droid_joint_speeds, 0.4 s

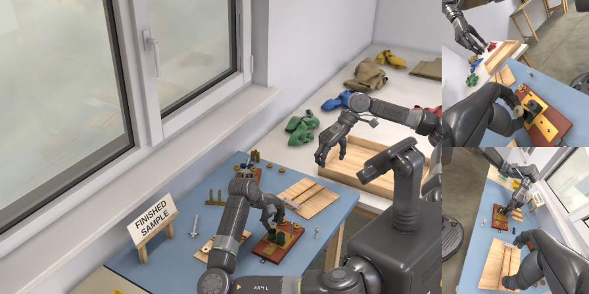R joints 125 66 -100 99 128 -76 -41, 448 -266 190, 0 0 -100, 26 96 0, 69, tips 15 5 125, 24 88 125, 6 89 125, -10 40 66, -22 39 59. L joints 76 32 -54 103 95 -83 -27, 441 41 90, 0 -3 -100, 5 100 -3, 20, tips 15 -28 124, 23 -64 126, 7 -63 126, -10 -42 56, -22 -42 51. Torso joints 217. Base. Camera -361 931 1167, 64 -54 -54, -67 -75 -4

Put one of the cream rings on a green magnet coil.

[0.00, 0.00, 0.00, 0.00, 0.00, 0.00, 0.00, 0.28, 0.000, 0.000, 0.000, 0.000, 0.000, 0.000, 0.000, 0.000, 0.000, 0.000, 0.000, 0.000, 0.000, 0.000, 0.000, 0.00, 0.00, 0.00, 0.00, 0.00, 0.00, 0.00, 0.95, -0.003, -0.001, 0.001, 0.000, 0.000, 0.000, 0.000, 0.000, 0.000, 0.001, -0.004, -0.002, 0.000, 0.000, 0.000, 0.000, 0.000, 0.000, 0.000]
